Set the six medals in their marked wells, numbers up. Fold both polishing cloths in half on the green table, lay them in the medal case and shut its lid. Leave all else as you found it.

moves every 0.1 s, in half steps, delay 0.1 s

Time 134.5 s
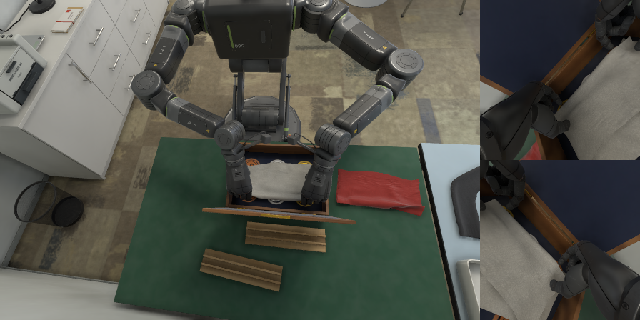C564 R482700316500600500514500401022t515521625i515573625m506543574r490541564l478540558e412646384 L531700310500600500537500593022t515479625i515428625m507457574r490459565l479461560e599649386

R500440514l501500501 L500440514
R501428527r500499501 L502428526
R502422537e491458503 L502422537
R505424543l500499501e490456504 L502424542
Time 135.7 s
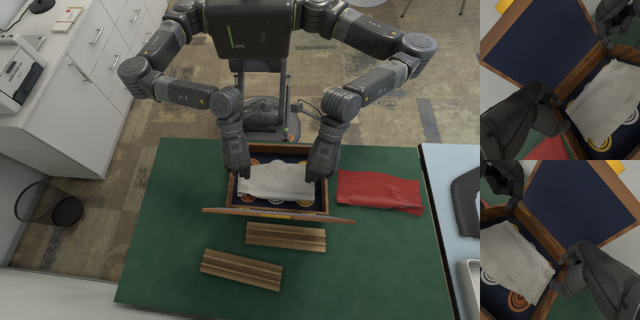C564 R483676326500600500514500401022t515521625i515573625m506543574r490540566l478539560e408633385 L532676320500600500537500593022t515479625i515428625m507457574r490460566l479461560e604639390

B500518500
B501531500
B501543500
B501552501
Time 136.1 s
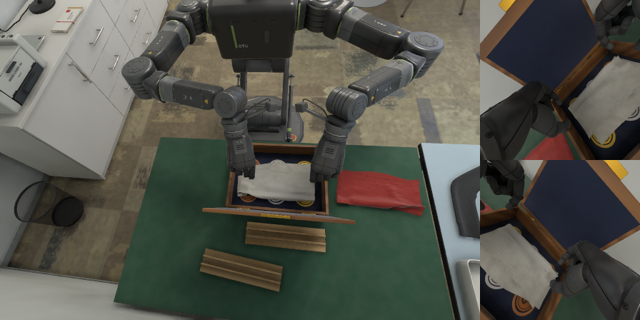C564 R488676325500600500514500401022t515521625i515573625m506543574r490540566l478539560e414633385 L538675319500600500537500593022t515479625i515428625m507457574r490460566l479461560e611639389

B501557501
B501559501
B501558500
B501552500
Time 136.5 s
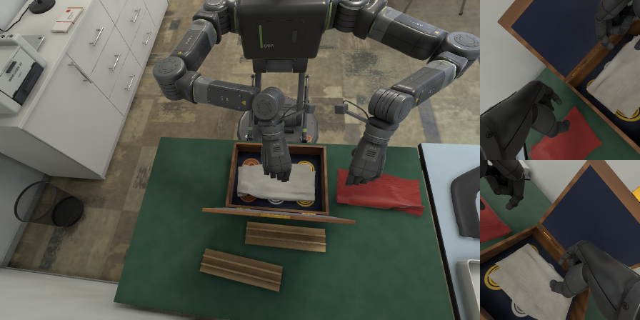C564 R513676322500600500515500401022t515521625i515573625m506543574r490540566l478539560e438633381 L563676316500600500537500593022t515479625i515428625m507457574r490460566l479461560e634639386

B501545501
B501534501
B500522500
hold
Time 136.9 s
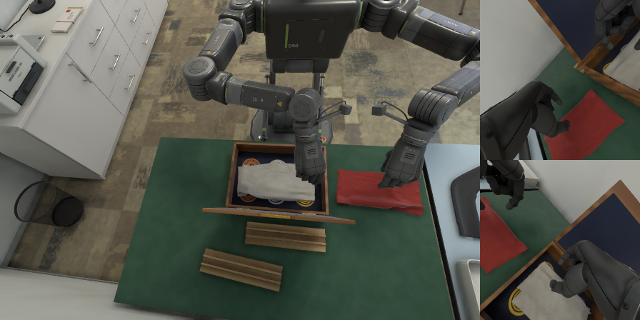C564 R533676319499600500515500401022t515521625i515573625m506543574r490540566l478539560e457633379 L583676313499600500536500593022t515479625i515428625m507457574r490460566l479461560e653639383

hold
hold
hold
hold
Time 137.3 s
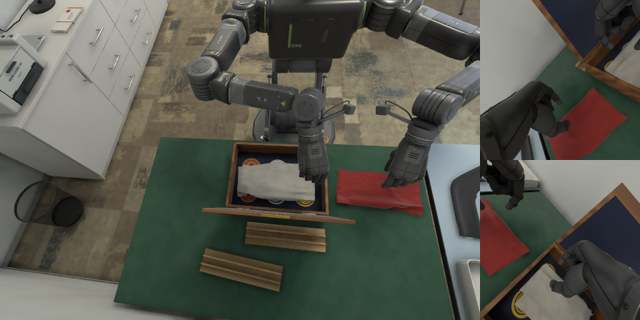C564 R534676319500600500514500401022t515521625i515573625m506543574r490540566l478539560e459633379 L583675313500600500537500593022t515479625i515428625m507457574r490460566l479461560e655639383

hold
hold
hold
hold
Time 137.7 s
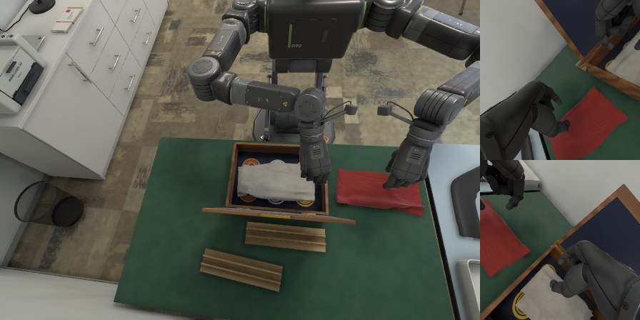C564 R535676319500600500515500401022t515521625i515573625m506543574r490540566l478539560e460633378 L584676313500600500537500593022t515479625i515428625m507457574r490460566l479461560e656639383

R511508495t500496500i500504500 L513508493t500504500i499495500
R529520487499502499500 L529520481499502501500
R549536476497504500500 L547536469499504501500i500496500
R560546468497506500500 L559546460497506500500
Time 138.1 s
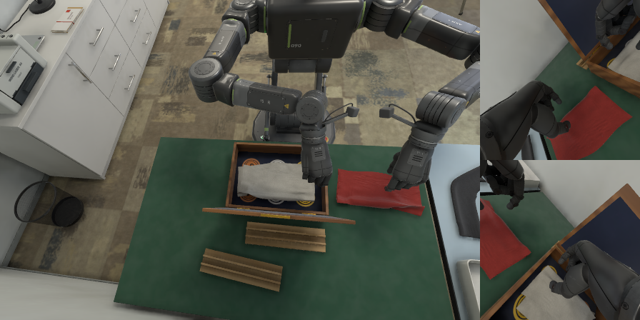C564 R537678317500600500514500401026t515518625i515576625m506543574r490540566l478539560e462634377 L587678311500600500537500593026t515482625i515424625m507457574r490460566l479461560e657640384

R567552464497506500500 L568552455496506501500
R567554464496504498500 L569552454496504501500
R565550466494504500500e581526492 L566548456496504501500
R560546468494504500500e582524496 L559544460497504500500
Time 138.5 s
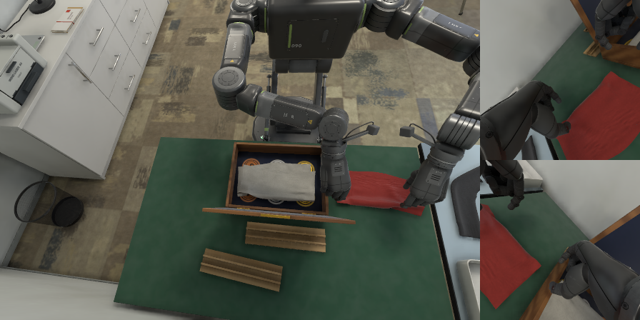C564 R551689309500600498510498401028t515517625i515577625m506543574r490540566l478539560e478640373 L601689302499600498541502591028t515483625i515423625m507457574r490460566l479461560e659645387

R546534476496504498500e566520500 L546534470497504500500
R532524484 L530524480
R513510493 L513510490
R503502500
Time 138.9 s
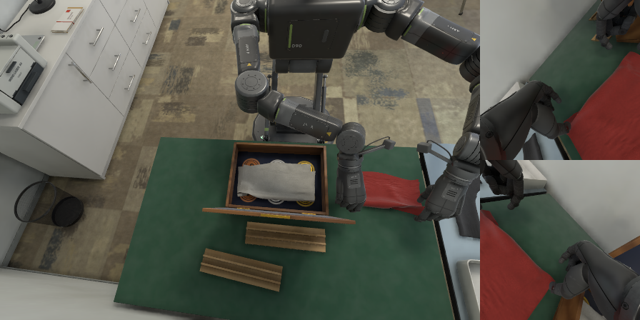C564 R562697303500600496508496400028t515517625i515577625m506543574r490540566l478539560e492644373 L611697294498600497543504590028t515483625i515423625m507457574r490460566l479461560e659649387

R496496501497502500500
hold
R499498501
R500500503 L500500503
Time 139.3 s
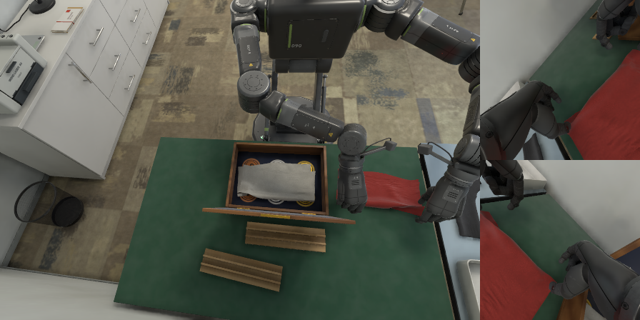C564 R562697303500600495507495400028t515517625i515577625m506543574r490540566l478539560e493645373 L611697294498600496543504590028t515483625i515423625m507457574r490460566l479461560e659649387

R503514503 L503516503
R504530504501500499500 L506532503497502500500
R504540504 L504540504
R504538504 L503536506
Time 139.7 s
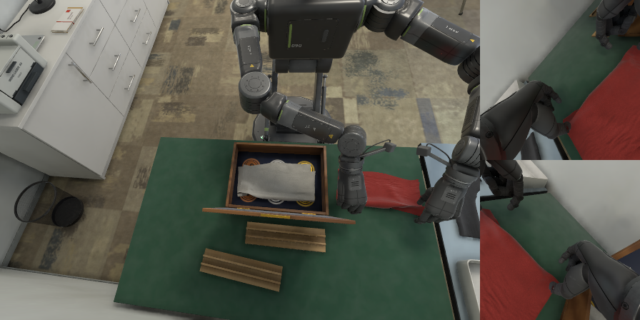C564 R563701303500600496507496400028t515517625i515577625m506543574r490540566l478539560e494647373 L612701294498600496544504590028t515483625i515423625m507457574r490460566l479461560e659650387

R504524513 L502524514e506502506
R501510521 L504508524
R502500528e491518503 L503502533
R505500531 L505502534t501503500
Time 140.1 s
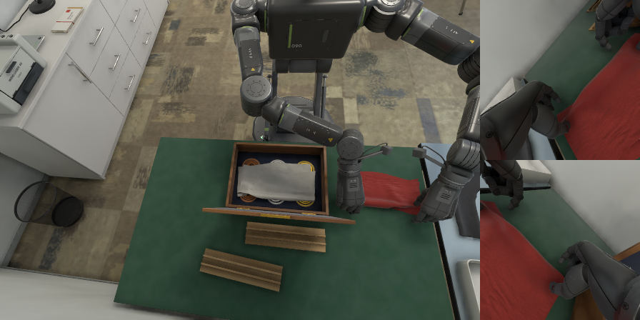C564 R564707305501600496507496400027t515518624i515577625m506543574r490540566l478539560e494650374 L613706296498600495544505590026t514481624i515423625m507457574r490460566l479461560e660651389

R505500531t500498500 L505502534
R502500528 L505502531t501504500
L501502521t501505500
R500498508t501497500 L500502511t501506500i500501500
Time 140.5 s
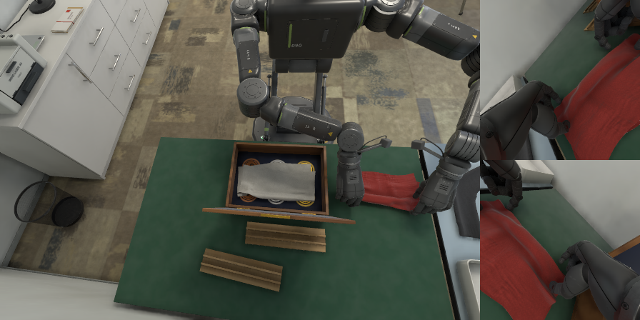C564 R565707311501600496507496400026t515519624i515577625m506543574r490540566l478539560e491652374 L614706302498600495544505590025t515480624i515423625m507457574r490460566l479461560e664650394

Rt501496500
Lt501505501
R499498501t500498500
Rt500504500i500496500 Lt500498501i500504500
Lt500497500
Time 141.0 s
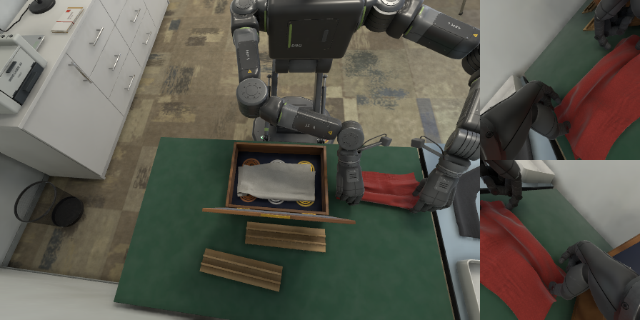C564 R565707312501600496507496400028t515517624i515577625m506543574r490540566l478539560e491652374 L614706303498600495544505590026t515482624i515424625m507457574r490460566l479461560e665650395

Rt500504500i500496500 Lt500496500i500504500
Rt500504500i500496500 Lt500496500i500504500
Ri500496500 Li500504500
Rt500504500i500496500 Lt500496500i500504500
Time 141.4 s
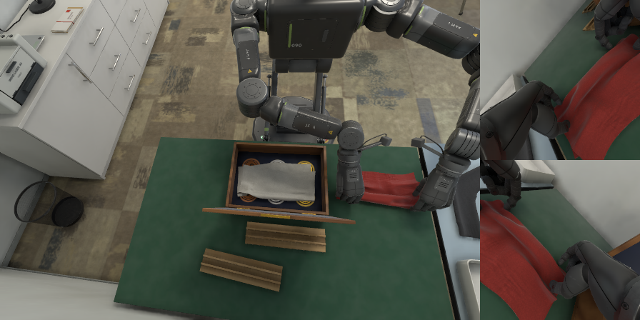C564 R565707312501600496507496400022t515520624i515572625m506543574r490540566l478539560e491652374 L615706304498600495544505590022t515479624i515428625m507457574r490460566l479461560e665650395

Rt500504500i500496500 Lt500496500i500504500
Rt500504500i500496500 Lt500495500i500504500
Rt500504500i500496500 Li500504500
Rt500504500i500496500 Lt500494500i500504500
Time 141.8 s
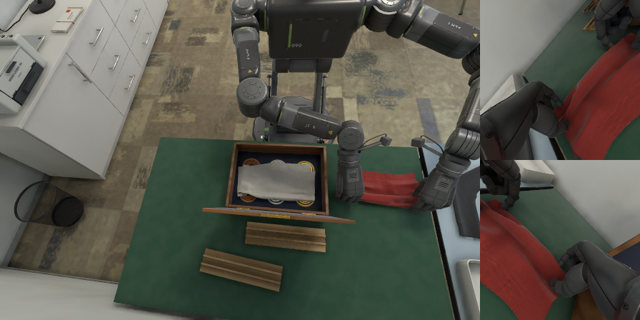C564 R565707312501600496507496400016t515524624i515568625m506543574r490540566l478539560e491652374 L615706304498600495544505590019t515478625i515433625m507457574r490460566l479461560e665650395

Rt500504500i500496500 Lt500494500i500505500
Rt500504500i500496500 Lt500493500i500505500
Rt500505500i500496500 Lt500493499i500505500
Rt500505500i500495500 Lt501497499i501505500
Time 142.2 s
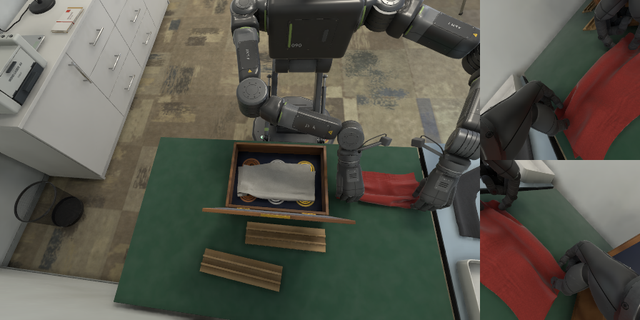C564 R565707312501600496507496400010t515528624i516563625m506543574r490540566l478539560e491652374 L615706304498600495544505590013t514476625i515438626m507457574r490460566l479461560e665650395

Rt500505500i500495500 Li501505500
Rt500505500i501495500 Li501505500
Rt500505500i501495500 Li500505500
Rt500506500i501495500 Li500505500
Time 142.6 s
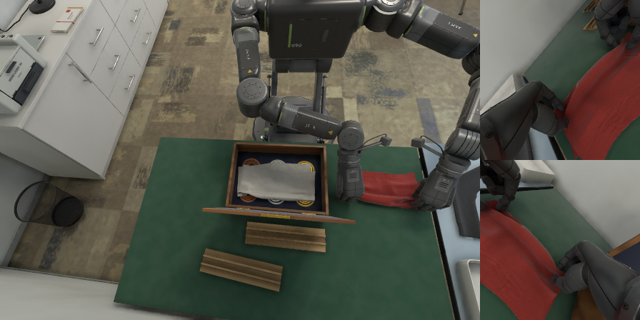C564 R565707312501600496507496400003t515532625i516558626m506543574r490540566l478539560e491652374 L615707304498600495544505590009t515474624i516444626m507457574r490460566l479461560e665650395

Rt500506500i500495500 Li500506499
Rt500507499i500495499 Li501506498
Rt500508499i501494498 Lt501496500
Rt500509499i501494498 Lt501489498i501508497m500500498r500500498l500499498
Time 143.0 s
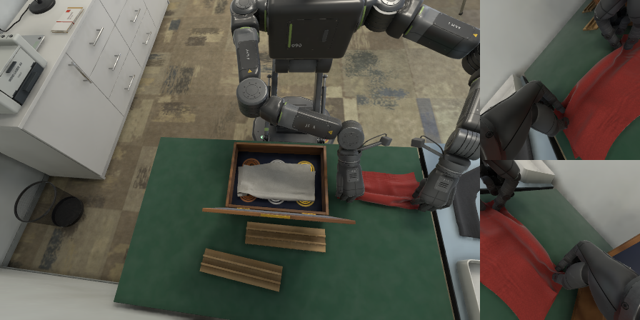C564 R565707312501600496507496400000t515536625i516553626m506543574r490540566l478539560e491652374 L615707304498600495544505590005t515474624i517451625m507457574r490460566l479461560e665650395

Rt501508497 Lt502483496i502512495m500500497r500500497l501500497
Rt501515495i502488496m500500497r500500497l501501498 Lt502483495i503513494m500500497l501500497
Rt502521491i503481492 Lm500500497r500500497l501499497
Rt502521492i503480492m500500497r500500497l501500497 Lt501484495i502512494m500500497r500500497l501500497
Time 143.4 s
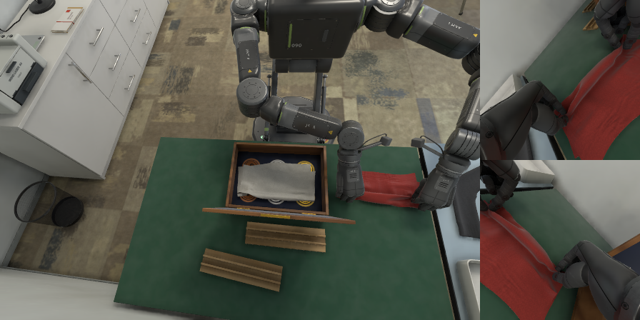C564 R565707312501600496507496400000t515538625i517553626m506543573r490540565l479539559e491652374 L615707304498600495544505590000t515470624i518455623m507457571r490460563l479461557e665650395

Rm500500497r500500497l501500497 Lm500500497l500500498
Rm500500497r500500497 Lm500500497r500500497l500500498
R498492504i501481492m500500497r500500497l500500498 L498492504i502513494m500500497l500500498
R500480508m500500497r500500497l500500498 L498480507t501484495m500500497r500499497l500499498
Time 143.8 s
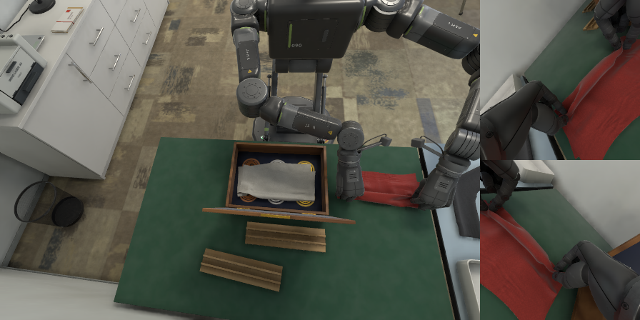C564 R565707312501600496507496400000t516538625i519552626m506543569r490540561l479540555e491652374 L615707304498600495544505590000t515469624i519455624m507457567r491460559l479461554e665650395

R500466511m500500497l500500498 L497464511m500500497l500499498
R500456514m500500497r500501497l500501498 L500454514t502482495i503515493m500499498
R500456514m500500497l500501498 L500456514t502481495r499499499l500499499
R500464511m500501498 L500464511m500499499
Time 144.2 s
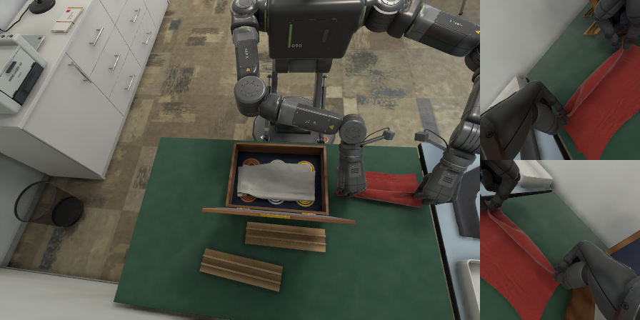C564 R565700314501600496507496400000t514538625i516552626m506543565r490540558l478540553e490650373 L615700306498600495544505590000t515470624i518455623m507456564r491459557l479459552e666649396

R498480507m500501498r500501499l500501499 L498478507t502480494m500499499r499499499l500499499
Rm500501499l500501499 Lr500499499
R499496501r500501499
Rr500501499
Rr500502499 Lr500499500
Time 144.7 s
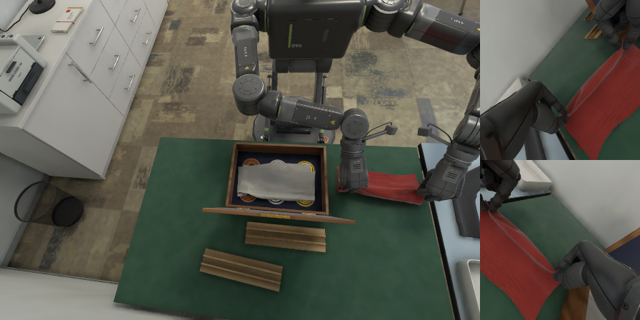C564 R565696315501600496507496400000t514538625i516552626m506544563r490541557l478542551e489648373 L615697306498600495544505590000t515469624i518455624m507455563r490458556l478458551e667647397

R500496506i503482493 L498494504t502481494i503514493
R500486517500498500500t502518494i503484494 L500484517501498499500t501483495i502513494
R502470534t502517494i502485494 L502468534t501485496i502512495
R504450554503496500500e487470498 L506448555503496500500i502511495
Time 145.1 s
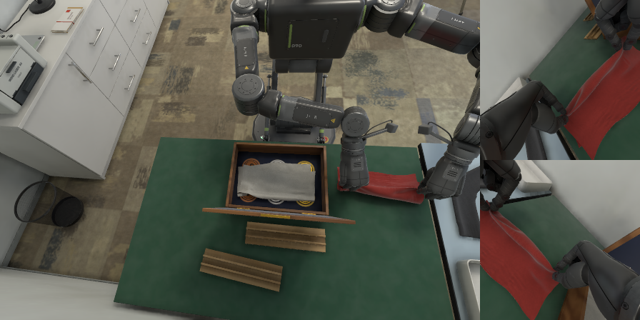C564 R565695317501600496508496400000t516537625i519552626m506545563r490543556l478542551e489647373 L615695308499600496543504590000t515469624i518454624m507455563r490457556l478458551e667647398

R508436572504494502500t501516495i501486495 L508436572504494499500t501486496
R506426582504494502500 L506426582504494499500i501510496
R508428586504494502500t502515495i502486495 L506426585504494499500t501486496i502509496
R509434588e499460501 L508432589504494499500
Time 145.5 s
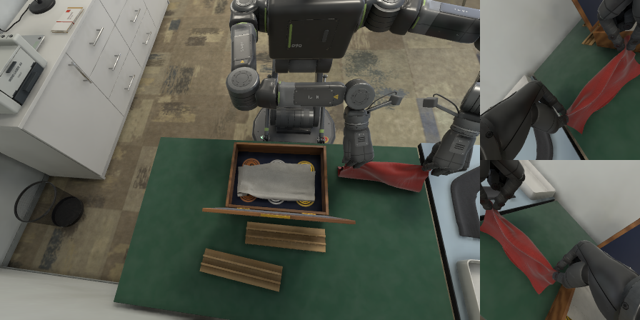C564 R567682331500600498512498401000t515538625i519552626m506545563r490543556l478542551e486640373 L617682323499600498540502592000t515469625i519455624m507455563r490457556l478458551e673643408

R509440594503496500500t501515495e501436504 L507442595504496499500
R507452595503496500500i502487495e504430507 L507454598504498499500t501488497i497508496
R502464592t502514495e507446507 L505464598
R484480570t502515495 L487478579t503490497
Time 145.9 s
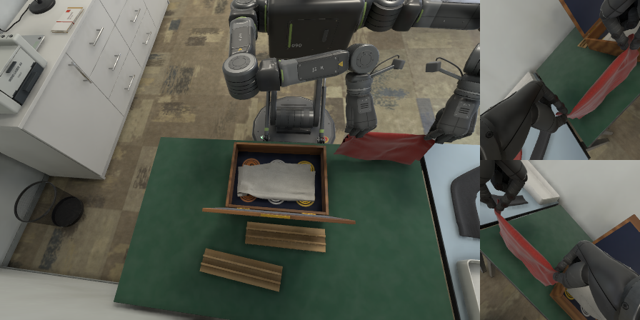C564 R569671351500600499514499401000t514537625i517552626m506545563r490543556l478542551e486629374 L619671343500600500537500593000t512466624i519454624m507455563r490457556l478458551e678639421

R459488547t502516495i502487495 L463486557
R426494526 L430492534
R403498517 L405496519
R392500511e399504519 L391498513
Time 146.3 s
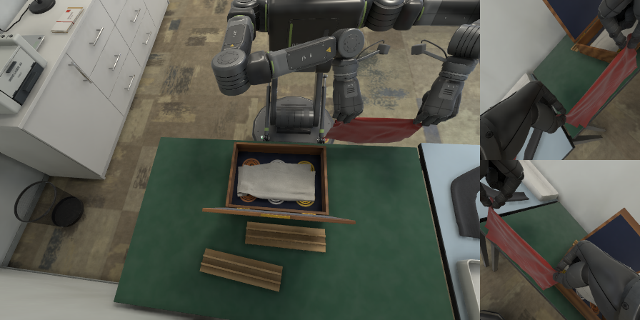C564 R559669360500600499514499401000t514538625i516552626m506545563r490543556l478542551e478626375 L609668354500600500537500593000t511466624i517453624m507455563r490457556l478458551e679639425

R389498511e395502528 L388498513e463492397
R388496513e392506537 L388496513e450486393
R389498514e390510547 L388496513
R391498513 L388498513
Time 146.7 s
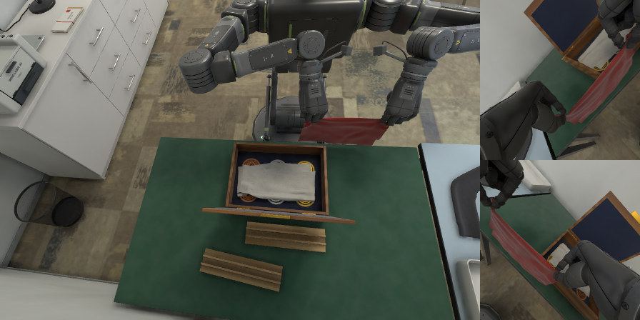C564 R536669362500600499514499401000t514539625i516553626m506545563r490543556l478542551e456627381 L586668356500600500537500593000t511466624i517453624m507455563r490457556l478458551e671637403

R388498513 L388498513
R388498513 L389498514
R388498513 L386498514
R389498514 L388498513e386480421
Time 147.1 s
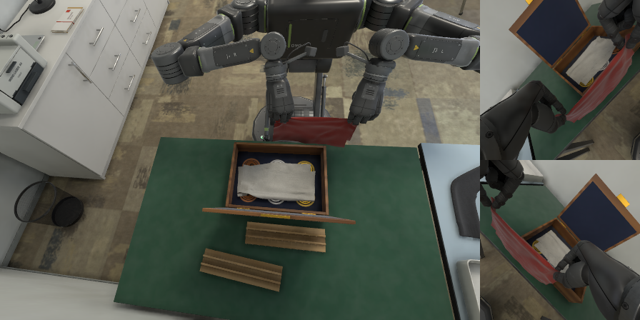C564 R513669364500600500514500401000t514539625i516553626m506545563r490543556l478542551e433631395 L563668358500600500537499593000t511466624i517453624m507455563r490457556l478458551e653635381

R392498511 L391498513e386480435
R404502500 L404502500e398490451
R421506484 L420506485e419498467
R450514456501500501500 L449516458e452508482
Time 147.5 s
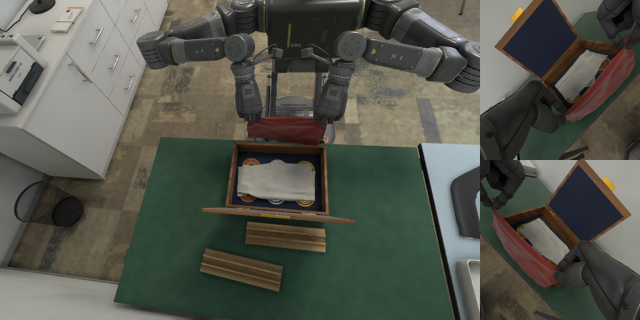C564 R491669365500600500514499401000t514539625i516553626m506545563r490543556l478542551e416635416 L541669359501600500537499593000t511466624i517453624m507455563r490457556l478458551e629631367

R472518433 L471520434
R486524419 L488526420
R491524415e515508469 L492524416
R492524419 L494526418
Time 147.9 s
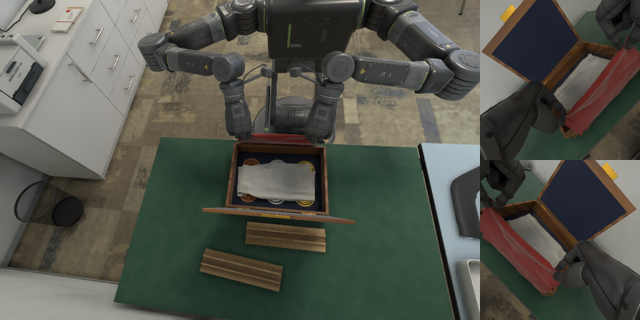C564 R485674351500600501515501401000t514539625i516553626m506545563r490543556l478542551e415638418 L534674345501600501537499593000t511466624i517453624m507455563r490457556l478458551e622634364

R492526419 L492526419
R493534423 L493536423
R493542429 L495542428
R496550440 L496550438e486524497
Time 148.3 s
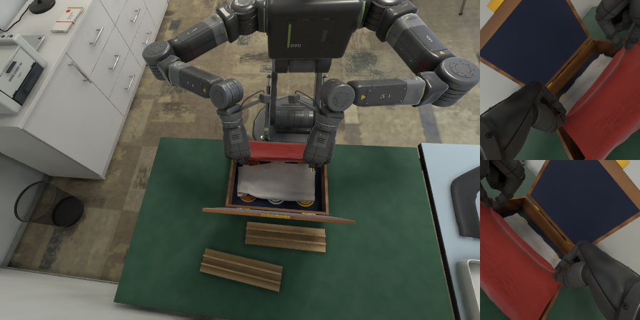C564 R482681334500600501515501401000t514539625i516553626m506545563r490543556l478542551e419641411 L532681328501600501537499593000t511466624i517453624m507455563r490457556l478458551e620639363

R497552448 L497552448e486524497
R498550455 L497552456e486526497
R498544460 L498548460
R498536466 L498538466
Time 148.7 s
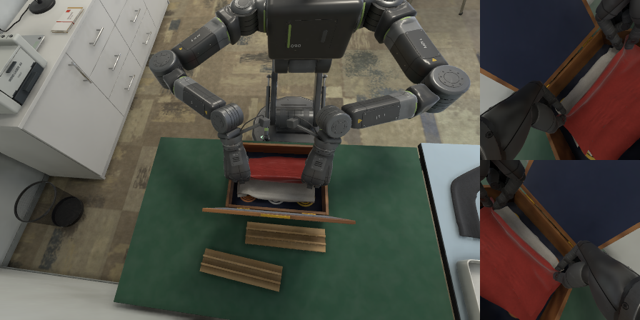C564 R481692323500600501515501401000t514539625i516553626m506545563r490543556l478542551e423646405 L531692317500600501537499593000t511466624i517453624m507455563r490457556l478458551e617644362

R498528474 L499528473
R499516484 L500516486
L502504496
hold
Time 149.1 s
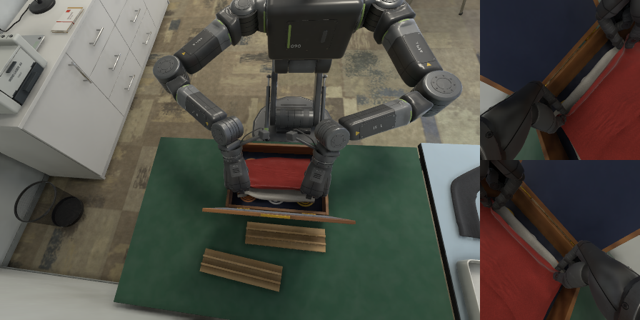C564 R481698318500600500515500401000t514539625i516553626m506545563r490543556l478542551e425649402 L530697312500600501537499593000t511466624i517453624m507455563r490457556l478458551e614648362

hold
hold
hold
R504496502 L506498500
hold
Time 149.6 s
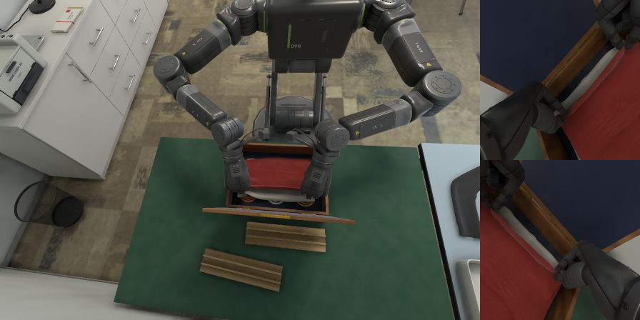C564 R481697318500600500514500401000t514539625i516553626m506545563r490543556l478542551e425649402 L530697312500600500537500593000t511466624i517453624m507455563r490457556l478458551e614648362

R504496502
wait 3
R501496501t502508497i502492497m500500502r500499502l500500501 L501496501t505495499i501503499m500500502r500501501l500501501
R501494501t502495499i500507500m500500506r500498506l501497503 L501494501t504504500i498488501m500502507r500502504l501501503
Rt501484500i499518500m500501508l501498507 Lt504511501i497476502m500500508r500501506l500501505
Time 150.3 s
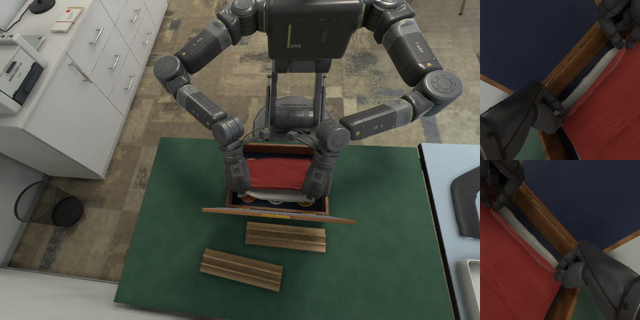C564 R481697318500600500514500401000t514539625i516553626m506545563r490543556l478542551e426649402 L531697312500600500537499593000t511466624i518453624m507455563r490457556l478459551e615648362

R501494501t501482500i498520499m500499508r500499507l500499504 L501494501t502513501i497475501m500500506r500501505l500501505
Ri499514499m500499505l500500503 Li499484500l500501503
R503494503t500495500m500499503r500499503l500500502 L501494501t500504500m499500502r500500502l500500502
R503492503t500499500i500501500r500500502e501492499 L503492503i500499500m499500502r500500502l500500502
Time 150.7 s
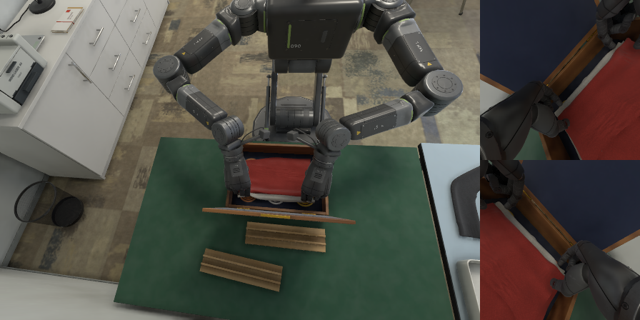C564 R481697318500600500514500401020t515522625i515572625m506544573r490541564l478539557e426649402 L531697312500600500537500593020t515478625i515429626m507456571r490459562l478460556e615648362

R501478501l500500502e500488500 L503478503
R501460504e499482499 L501460504m500500502r500500502
R502442514e494476503 L502442514l501500501
R505428526e491470508 L505430526m500500501r500501501
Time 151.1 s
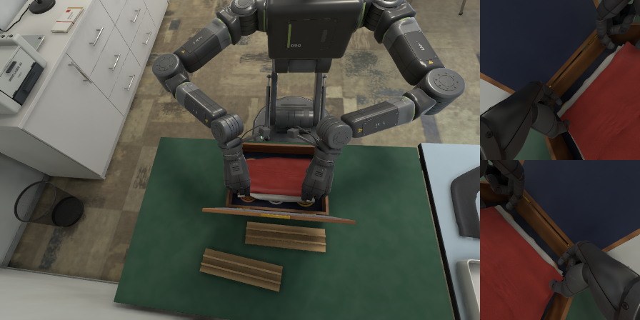C564 R481693318500600500514500401022t515521625i515573625m506544574r490541566l478539559e425646402 L531693312500600500537500593022t515479624i515427626m506456573r490459564l478460558e615646362

R506420536e490468512 L506420536r500501501
R507424543e488470514 L506426544l500501501
R505440537500500500500 L506440538
R504458527 L505458526
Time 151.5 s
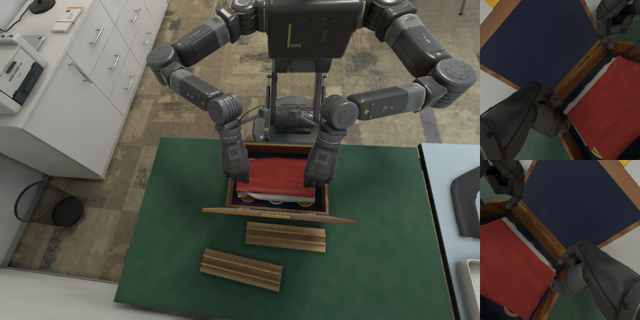C564 R482678325500600500514500401022t515521625i515573625m506544574r490541566l478539559e423640405 L532678319500600500537500593022t515479624i515427626m506456574r490460566l479461559e617638362

R502478514 L503478511
L501492504
hold
R503496500
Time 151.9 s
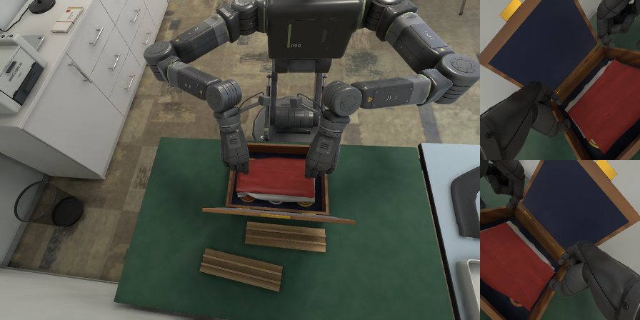C564 R482672328500600500514500401022t515521625i515573625m506544574r490541566l478539559e422638406 L532672322500600500537500593022t515479624i515427626m506456574r490460566l478461560e618635363

R503500503t500503500i500499500 L501500504t500497500i500503500
R504516507500496500500t500506500i500493500 L501518507500504500500t500495500i500506500
R510540513500490500500i500490500 L501542510500508500500t500495500
R514568520500484500500t500505500i500494500 L500568514500514500500t500495500i500506500e514536503
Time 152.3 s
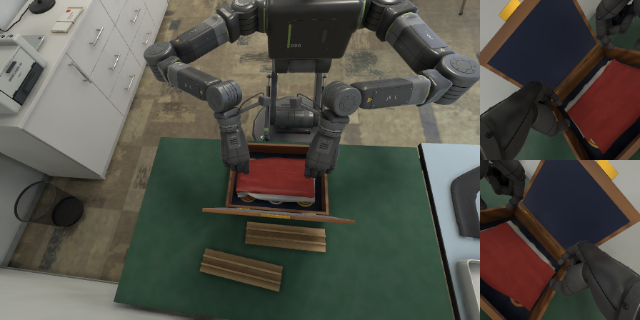C564 R482674328500600500515500401018t515524625i515571625m506544574r490541566l478539559e422638406 L532674322500600500538500592019t515476624i515430626m506456574r490460566l478461560e618636363

R515586524500480500500t500505500i500496500 L498586518499520501500t500496500i500506500e515544505
R515588524500482500500t500502499 L498588518499520501500t500496500e514546506
R515578522500486500500t500506498i500494498m500500498r500500498l501500499 L498578518500516500500t500497499i500504499
R508556514500492500500t499500500i499500500m500500501r499500500l501500500 L501556510t501493498i501508498m500500498r500500498l501499498
